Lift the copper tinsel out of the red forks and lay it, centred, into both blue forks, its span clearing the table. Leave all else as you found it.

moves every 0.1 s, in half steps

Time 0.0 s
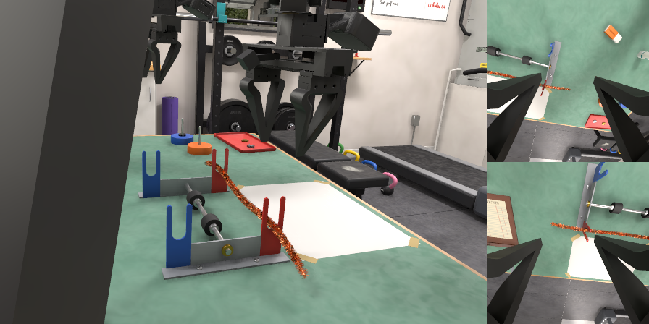C517 R515528366499600498446501584066 L461519438498600500447499585066

R500480502506500499500 L502484500499500496500
R502480502506510499500 L504484501499492496500
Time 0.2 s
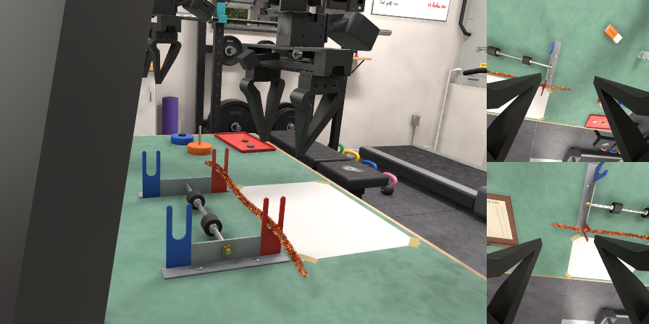C517 R515528366499600498446501584066 L460519438498600500447499585066

R502480502507526497500 L506484501499480494500
R501482504505542497500 L511486504499468494500
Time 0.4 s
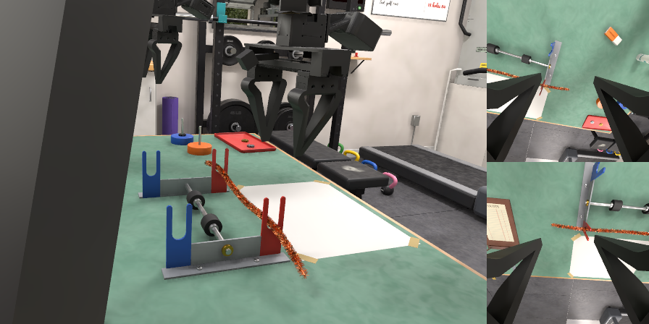C517 R515528366499600498453501588066 L460519438498600500442499582066

R503482505505550497500 L519486506501462494500
R503484507505550497500 L529488510501460494500
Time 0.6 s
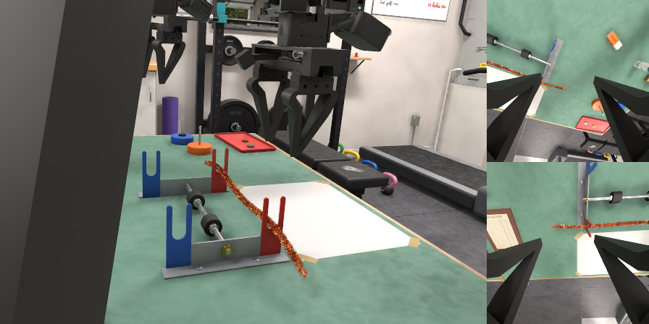C517 R515528366500600498467502594066 L461519438498600500434498575066

R504486511505550497500 L536490515501458494500
R506488513505552497500 L541494518501458494500
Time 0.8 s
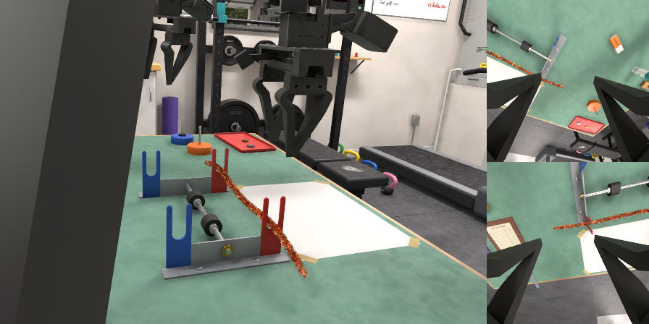C517 R516528366500600498480502598066 L464519439498600501426498567066

R505492515505552497500 L545498519501458494500
R505496515505552497500 L549506520501458494500
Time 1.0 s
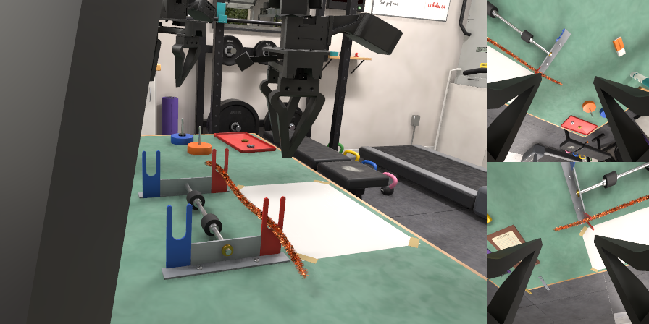C517 R516529367500600498496502600066 L467520440498600501419498558066

R507500516507550497500 L551512520499460494500
R507504518507550497500 L555518523499460494500
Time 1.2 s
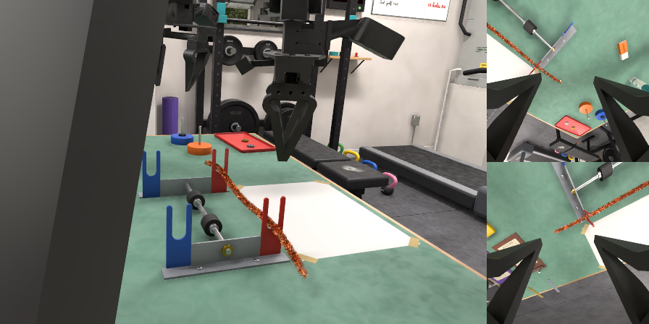C517 R516530368500600498510502599066 L470523442498600501413498549066

R507508518507552497500 L558522526499458494500
R507516516505552497500 L559528524501458494500
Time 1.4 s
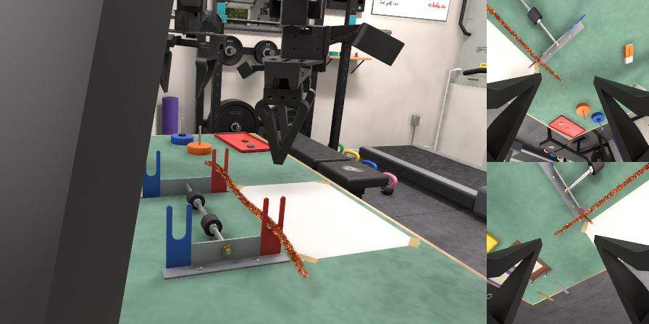C517 R516531369501600499525501597066 L474526444498600501408498538066

R507522516505552497500 L559534520501458494500
R507526514502552498500 L557538519501460494500
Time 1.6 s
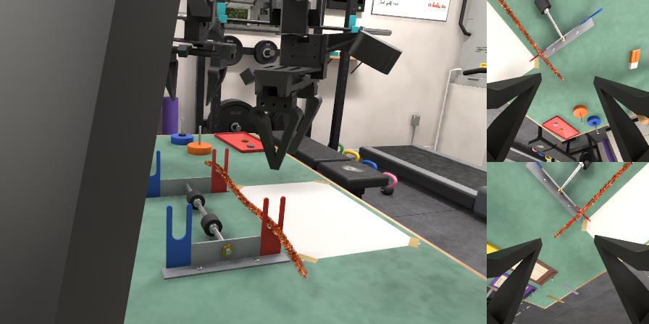C517 R517534370501600499539500592066 L478530445498600501404498527066

R508530512502552498474 L554542517501460494474
R508530510502552498500 L549542518502458492500
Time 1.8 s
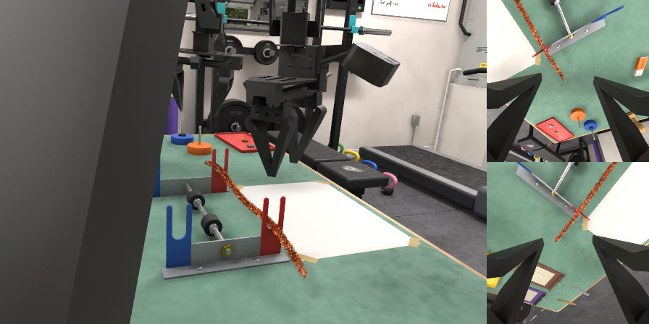C517 R517537371501600499552501586057 L482534446498600501401498517061

R508530510502552498500 L546540515502458492500
R509526508502552498500 L542536514500458492500
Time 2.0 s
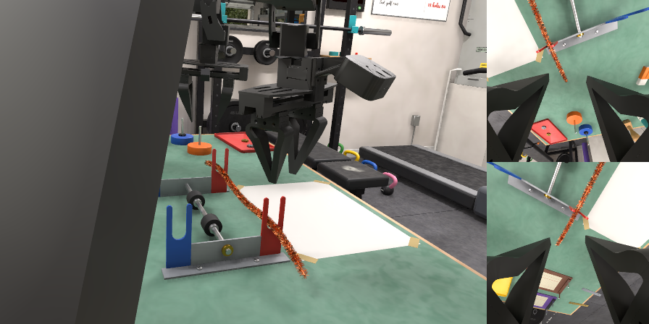C517 R517540371501600499564500577040 L485539447498600502400498505043

R507522507502552498500 L536530513499460494500
R507516505503552496500 L530518512499460494500
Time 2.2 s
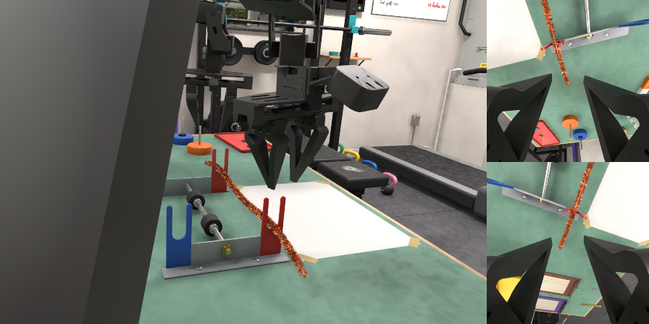C517 R517541372501600498572500569040 L486542448498600502400498496040

R507510504503552496500 L525508509501458494500
R505502503502552498500 L519496506502458492500
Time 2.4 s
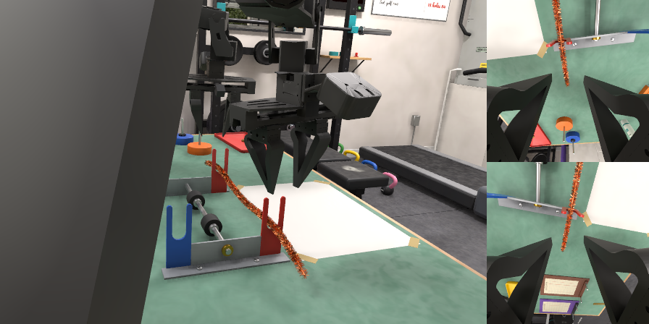C517 R518543372502600498581500558040 L488545448498600502401498485040

R504496503502552498500 L515488505502460492500
R504492503502542498500 L511484504502468492500
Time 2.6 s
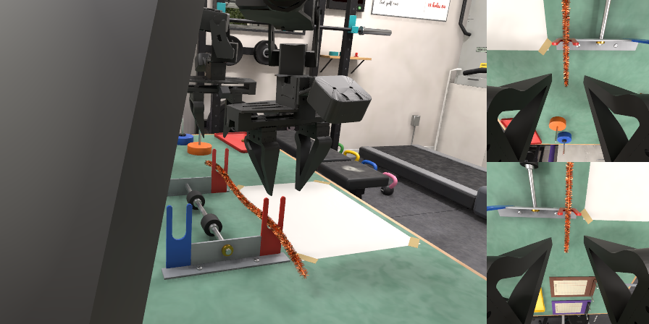C517 R518544372502600498591500542040 L488545449498600502404499471040

R504490503502526498500
hold
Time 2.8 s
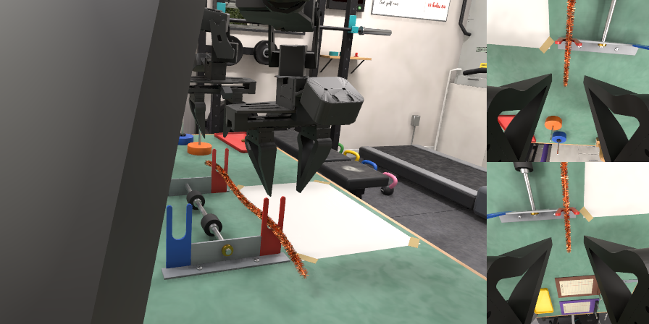C517 R518544372502600497593500536040 L489545449499600502406499466040

hold
R504490503 L508488502
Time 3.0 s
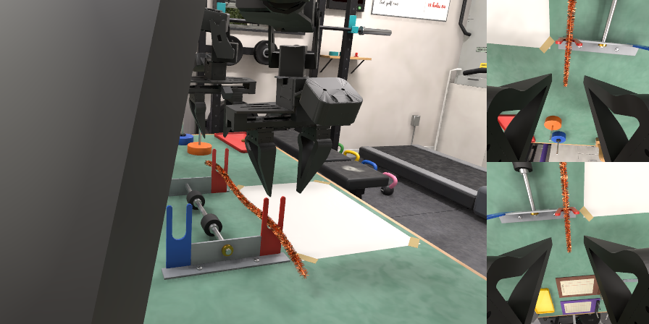C517 R518545372502600497593500536040 L489545449499600502406499466040

R506514499504502499500 L509512504499498496500
R509544494 L509542504
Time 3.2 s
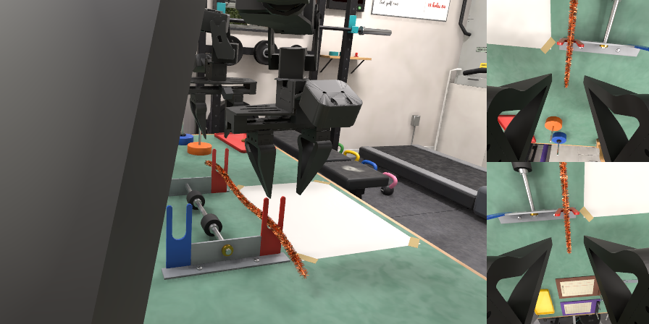C517 R518546372502600497593499536040 L489547449499600502406500466040

R512574490 L507574505
R514588489 L505586505
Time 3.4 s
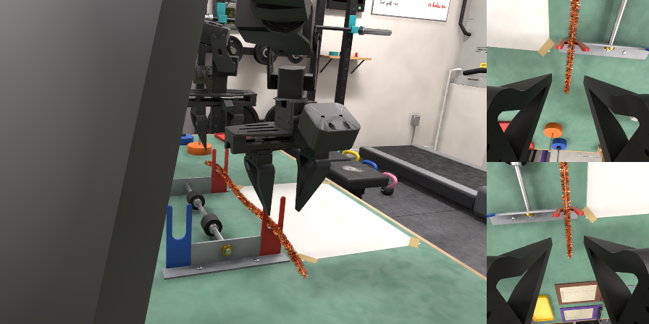C517 R518553371502600498594499535040 L490553449499600502406500466040

R514578493 L503574505
R511556496 L503552505
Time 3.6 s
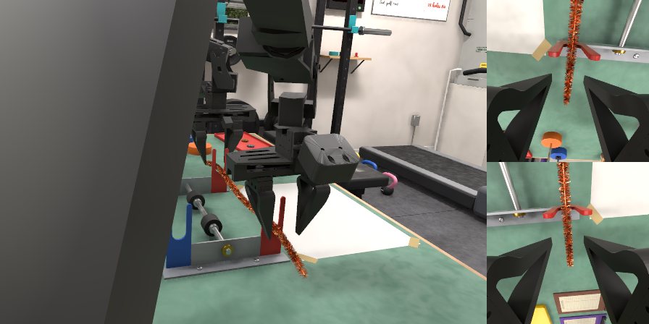C517 R519560370502600498594499535040 L490560449499600502406500466040

R508528502 L503526505
hold
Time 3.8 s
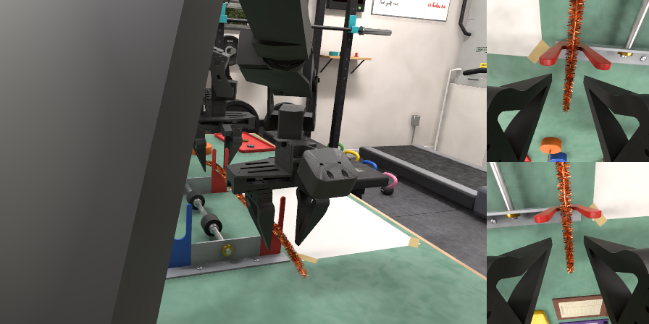C517 R519562370502600498594499535040 L490563449499600502406500466040

hold
R506494501502500498460 L503492505501498496460
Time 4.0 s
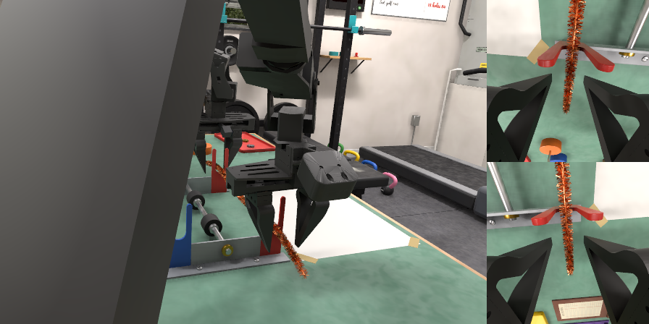C517 R519563370502600498594499535040 L490563449499600502406500466040

hold
R506494501
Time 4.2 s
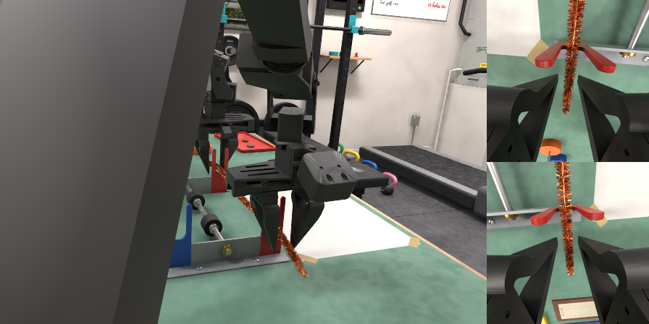C517 R519563370502600498594499535021 L489564449499600502406500466020

L505488503
hold
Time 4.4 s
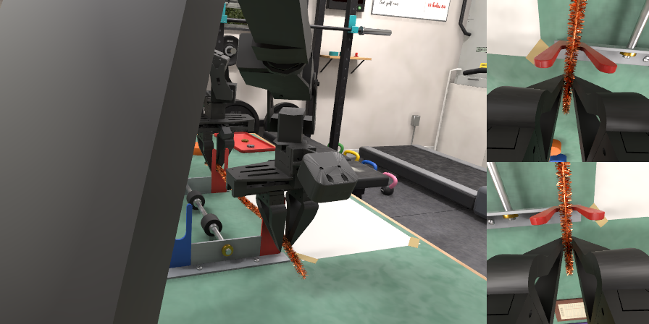C517 R519563370502600498594499535008 L489564449499600502406500466008

hold
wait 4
R506468501 L505462503
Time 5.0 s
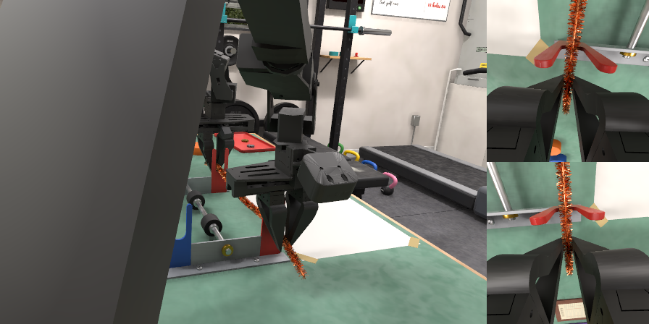C517 R519563370502600498594499535008 L489564449499600502406500466008

R506440501 L505436505
R505400503 L507396504
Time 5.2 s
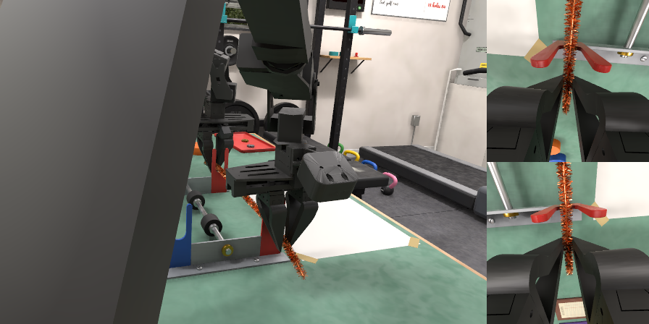C517 R519563370501600496594500535008 L489563449498600502406499466008

R503364505 L509364506
R489354502 L495356503
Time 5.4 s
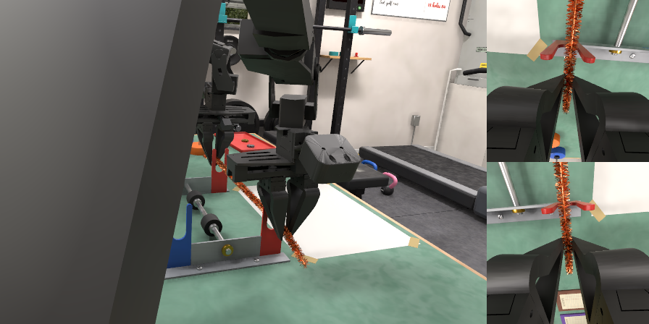C517 R519557369501600495594501535008 L489557448496600502406497466008

R466366495 L473368495
R432396483 L438396482500498490500
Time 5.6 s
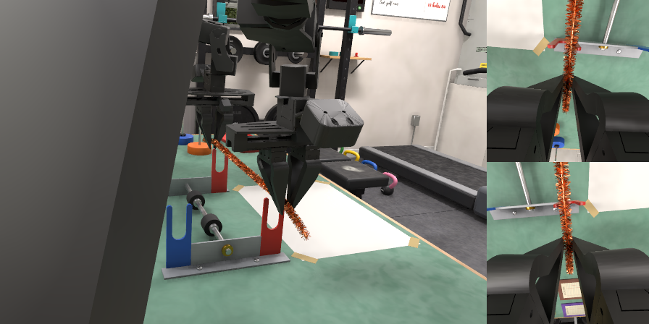C517 R517548369501600495594501535008 L487549448497600502406498466008

R401422472 L406424469
R379448462 L382452456
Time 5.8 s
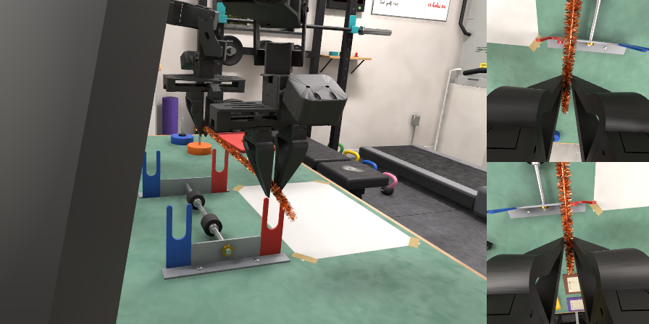C517 R511543367502600496594500534008 L481544446498600502406499465008

R370468456 L375472451
R385480463 L387486455
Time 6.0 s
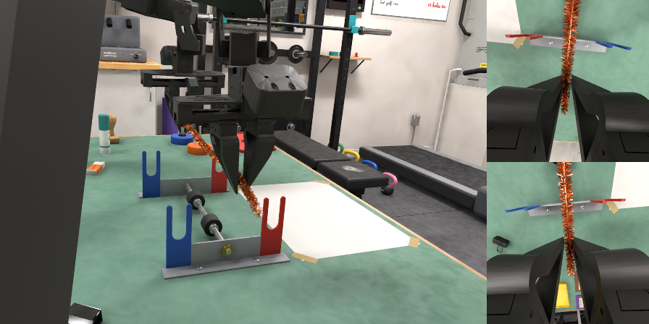C517 R504542364502600496594500534008 L474543443498600502406499465008

R408488470 L407494465
R440494482 L439498478
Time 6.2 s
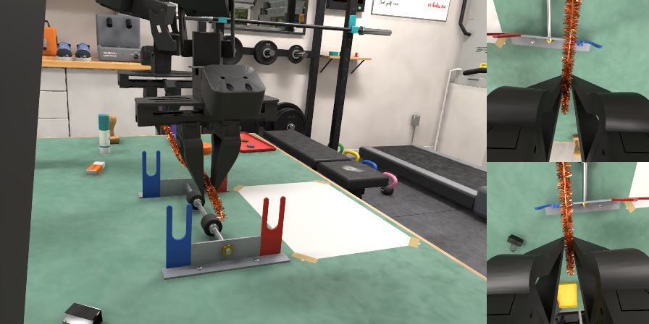C517 R493543360502600496594499535008 L463544439498600502406499465008

R467496491 L468500488
hold
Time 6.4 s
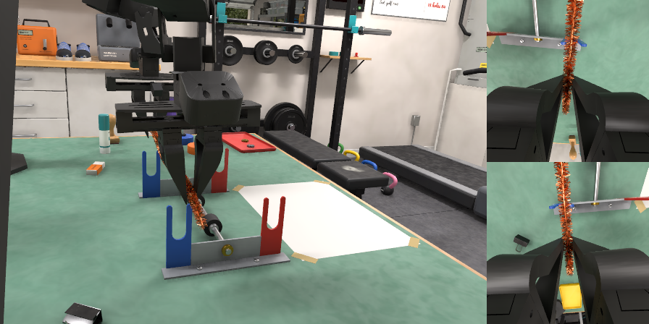C517 R490544359502600496594499535008 L459545438498600502406499465008

R494484501
hold
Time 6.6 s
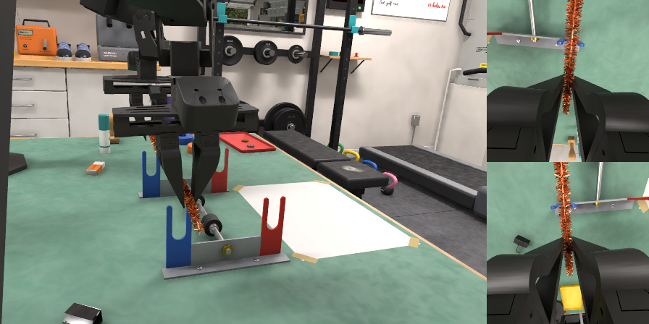C517 R489545359502600496594499535008 L458546437498600502406499465008

hold
hold
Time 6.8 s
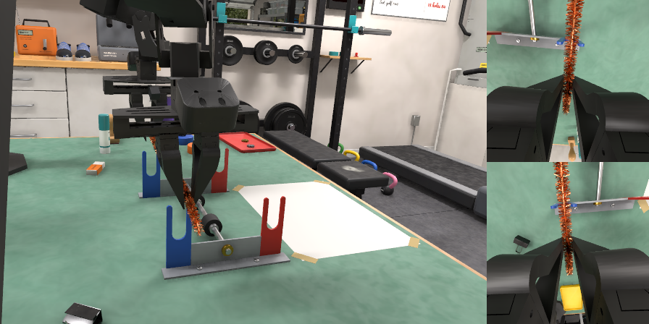C517 R489545359502600496594499535008 L458546437498600502406499465008

R496496501 L503498496
R496516501 L503518496
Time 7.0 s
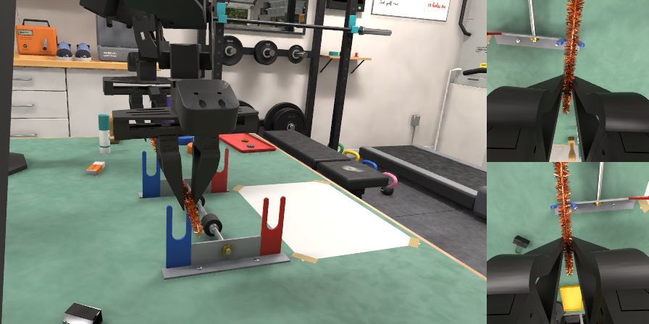C517 R489546359502600496594499535008 L458547437498600502406499465008

R496542501 L503542496
R496560501 L501560496
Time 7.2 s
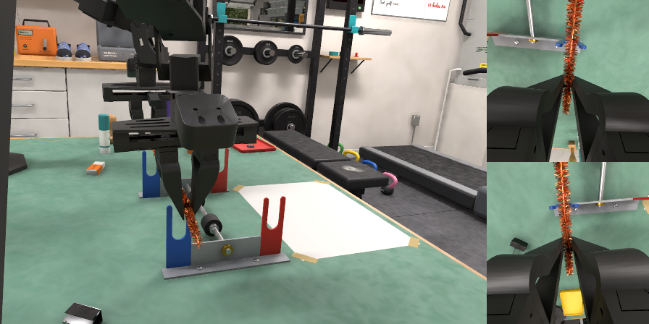C517 R489550359502600498594499535008 L459550437500600502406500465008

R497572504 L501570496
R497570504 L501568496
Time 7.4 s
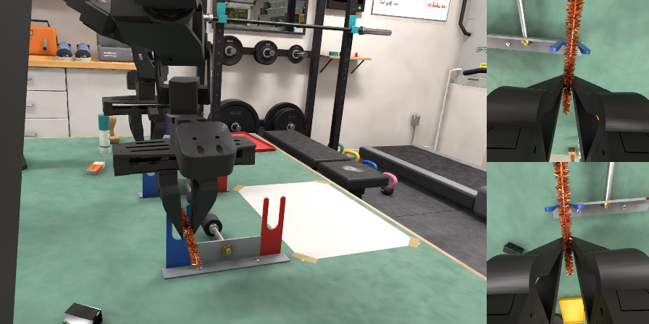C517 R489556359502600498594499535008 L458557437500600502406500465008

R497556504 L503554496
R498538502 L502538498
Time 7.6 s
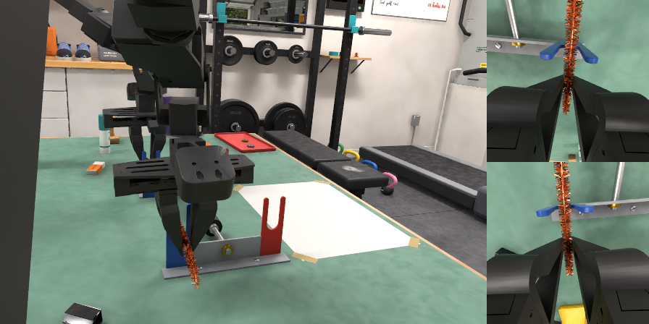C517 R489561359502600498594499535008 L458561437500600502406500465008

R498520502
L502506498
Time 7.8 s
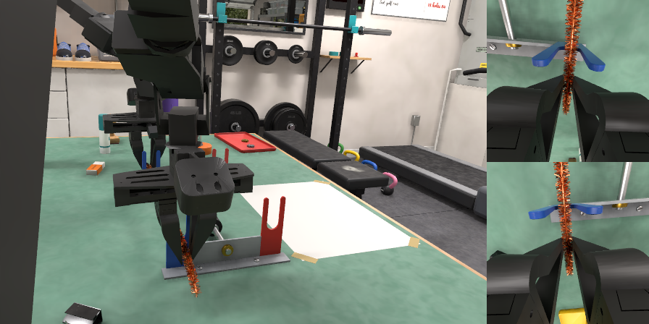C517 R489563359502600498594499535008 L458563437500600502406501465008

hold
hold
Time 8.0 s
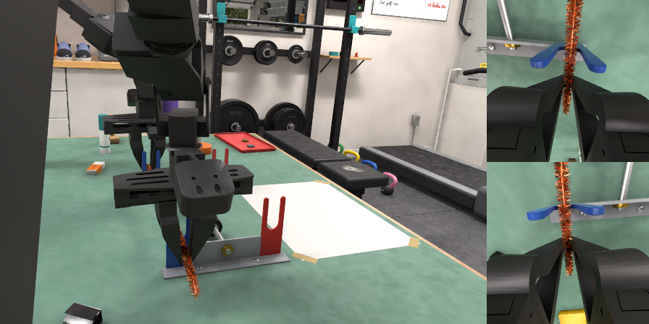C517 R489563359502600498594499535008 L458564437500600502406501465008

R497494504502500500521 L502496498500500498522
hold
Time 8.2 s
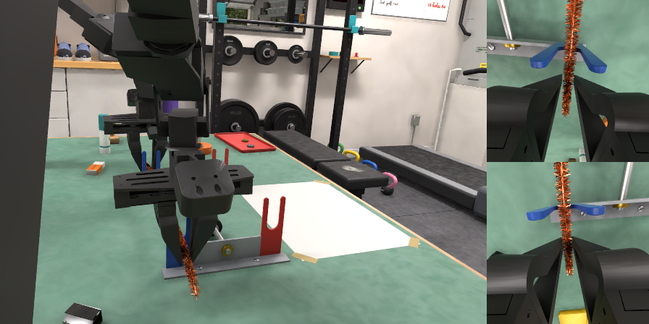C517 R489563359502600498594499535015 L458564437500600502406501465019

hold
hold
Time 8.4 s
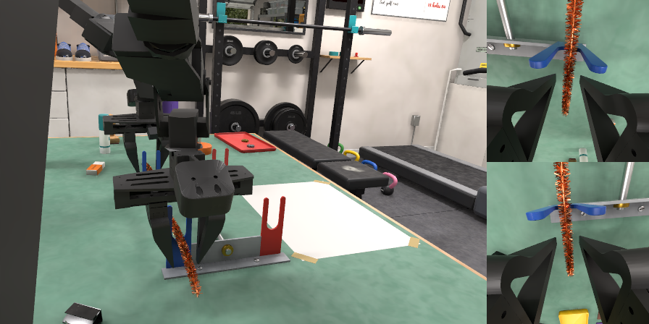C517 R489564359502600498594499535029 L458564437500600502406501465030

hold
hold
R497488504502500500536 L504490499500500498536
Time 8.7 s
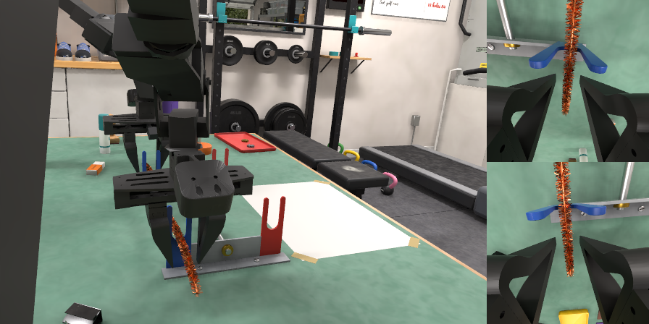C517 R489564359502600498594499535029 L458564437500600502406501465030

R497462504 L504464499
R496428501 L504430499
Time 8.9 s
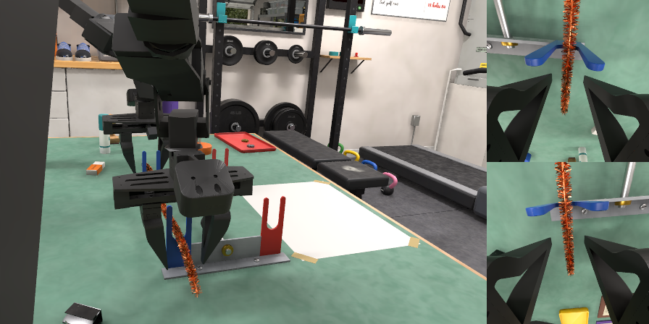C517 R489563358502600496594500535045 L457563437498600503406499465044

R495382505 L508386500499500496500
R496344507 L510348500
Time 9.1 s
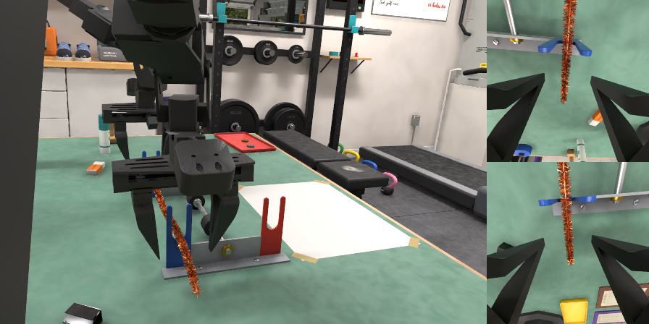C517 R489557357502600494594500535063 L457556437497600503406498465062

R499332504 L509338506
R500342500 L508344512
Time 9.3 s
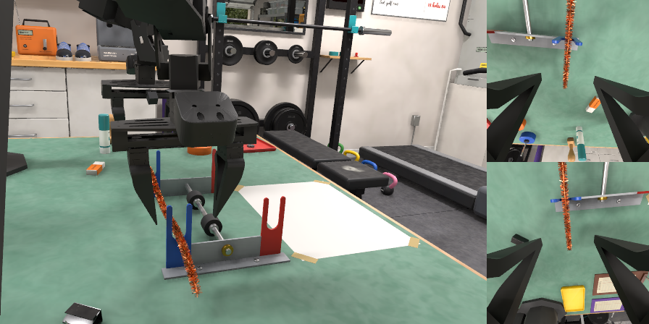C517 R489546357502600495594500534065 L457546438497600503406498466066

R502370498 L505374515
R502402498 L506406513
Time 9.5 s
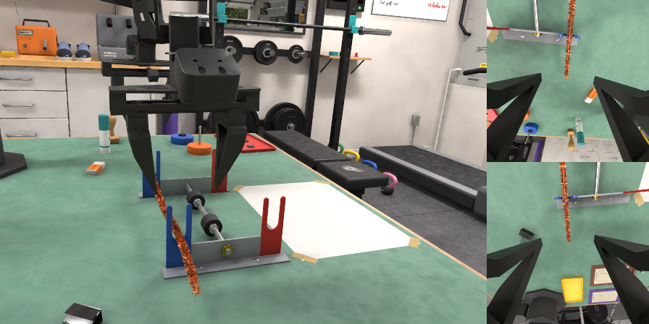C517 R489538356502600495594500535065 L457538439497600503406498465066

R502432500 L505436507
hold
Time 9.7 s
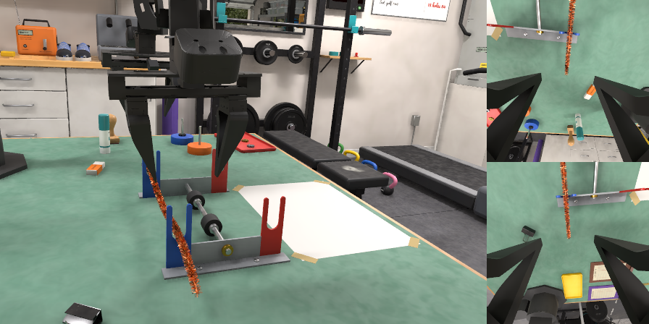C517 R489535356502600495594500535065 L457535439497600503406498465066

hold
hold
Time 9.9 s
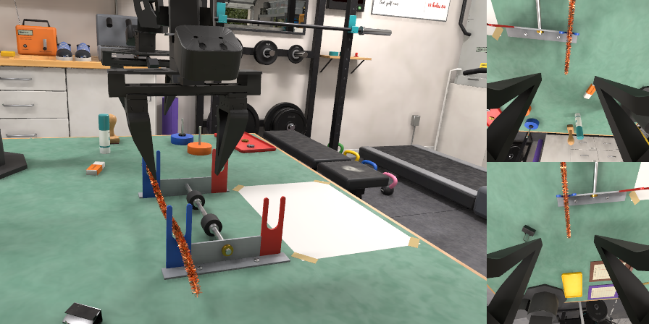C517 R489535356502600494594500535065 L457535439497600503406498465066

hold
hold
